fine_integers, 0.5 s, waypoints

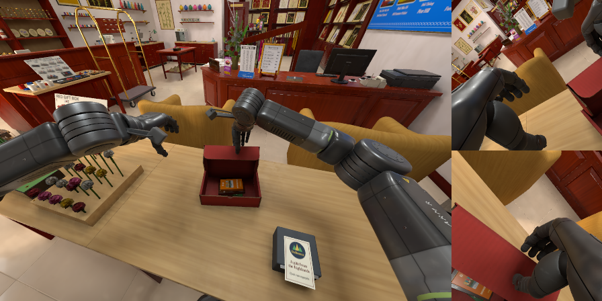R 562 -25 1031, -10 -1 -99, 99 5 -10, 35, tips 14 21 124, 21 72 126, 4 71 126, -12 72 122, -27 74 109. L 467 189 1126, 37 -7 -93, -91 16 -37, 71, tips 16 -4 125, 21 -89 125, 4 -89 125, -12 -90 122, -27 -92 108. Base. Head 2 38. Camera 96 4 1401, 77 2 -64, 3 -100 0
56172,-2538,103125,-21142,-22271,1121,3538,1447,2101,12432,2088,7162,12554,370,7114,12569,-1223,7187,12200,-2728,7420,10941,46729,18885,112597,-18444,21988,-4287,7059,1551,-369,12459,2142,-8919,12539,427,-8938,12522,-1224,-9013,12171,-2749,-9214,10818,0,0,0,298,6580

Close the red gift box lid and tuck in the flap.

53424,-2548,99199,-21136,-22253,1160,1617,1556,2847,12315,2101,6584,12442,371,6689,12468,-1222,6427,12198,-2726,6586,10935,46744,18917,112615,-18454,21983,-4287,7102,1557,-375,12461,2139,-8935,12538,431,-8953,12524,-1221,-9029,12171,-2752,-9228,10816,-4,4,-3,303,6580
